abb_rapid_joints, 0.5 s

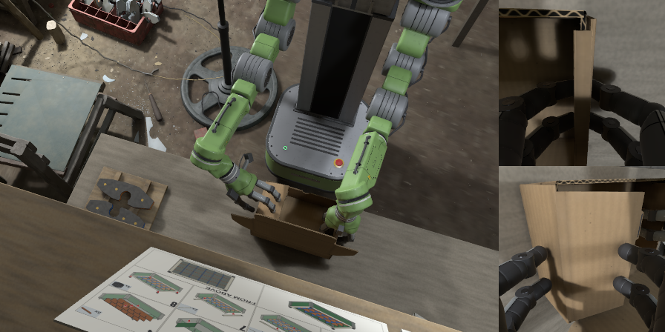R joints 5 23 60 23 84 -123 -42, 646 -84 86, 10 65 -76, -1 76 65, 67, tips 18 -40 146, 18 43 147, -18 40 147, -18 -40 147. L joints -6 24 59 24 42 -124 -41, 649 141 29, 11 0 -99, 1 100 1, 4, tips 18 9 144, 18 -11 143, -18 -10 144, -18 9 144. Torso joints 636. Base. Camera 1056 28 1400, -36 -13 -92, -31 95 -2
T_ROB_R: MoveAbsJ [5.2,22.6,59.8,23.2,83.9,-122.9,-41.6], vmax, fine, tool0;
T_ROB_R: g_MoveTo 66.7;
T_ROB_R: Set_thumb [18.0,-40.0,146.4];
T_ROB_R: Set_index [18.4,42.7,147.0];
T_ROB_R: Set_middle [-18.4,40.1,146.8];
T_ROB_R: Set_ring [-18.4,-39.9,146.6];
T_ROB_L: MoveAbsJ [-6.0,23.6,58.5,23.9,42.3,-124.0,-41.5], vmax, fine, tool0;
T_ROB_L: g_MoveTo 4.4;
T_ROB_L: Set_thumb [18.4,9.4,144.0];
T_ROB_L: Set_index [18.4,-11.1,142.8];
T_ROB_L: Set_middle [-18.4,-10.4,143.7];
T_ROB_L: Set_ring [-18.4,9.4,143.9];
Set_torso [636.1];
Set_base [0.0,0.0,0.0];

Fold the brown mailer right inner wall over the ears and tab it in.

T_ROB_R: MoveAbsJ [-0.1,22.7,61.0,25.0,72.0,-124.4,-37.9], vmax, fine, tool0;
T_ROB_R: g_MoveTo 58.6;
T_ROB_R: Set_thumb [18.0,-35.0,146.4];
T_ROB_R: Set_index [18.4,39.7,146.2];
T_ROB_R: Set_middle [-18.4,35.1,146.8];
T_ROB_R: Set_ring [-18.4,-34.9,146.6];
T_ROB_L: MoveAbsJ [-6.0,23.5,58.4,23.9,42.4,-123.9,-41.5], vmax, fine, tool0;
T_ROB_L: g_MoveTo 0.0;
T_ROB_L: Set_thumb [18.4,1.1,140.3];
T_ROB_L: Set_index [18.4,0.8,137.4];
T_ROB_L: Set_middle [-18.4,9.5,133.8];
T_ROB_L: Set_ring [-18.4,-8.6,135.5];
Set_base [-0.1,0.0,0.0];
